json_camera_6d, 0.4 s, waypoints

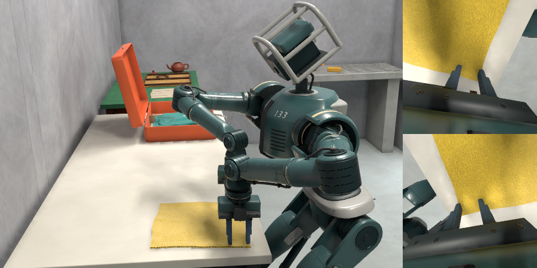R 110 218 1506, 2 95 30, -100 0 7, 38. L 102 287 1294, 3 95 30, 100 -3 1, 38. Base. Camera 688, -3 -95 -31
{"right": {"position": [0.110, 0.218, 1.506], "rotation": [-0.069, 0.302, -0.951, -0.997, 0.002, 0.073], "gripper": 0.038}, "left": {"position": [0.102, 0.287, 1.294], "rotation": [-0.024, -0.298, 0.954, 0.999, -0.032, 0.015], "gripper": 0.038}, "base": [0.000, 0.000, 0.000]}

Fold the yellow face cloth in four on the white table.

{"right": {"position": [0.107, 0.221, 1.507], "rotation": [-0.069, 0.302, -0.951, -0.997, 0.010, 0.076], "gripper": 0.032}, "left": {"position": [0.101, 0.289, 1.295], "rotation": [-0.024, -0.298, 0.954, 0.999, -0.041, 0.012], "gripper": 0.033}, "base": [0.000, 0.000, 0.000]}
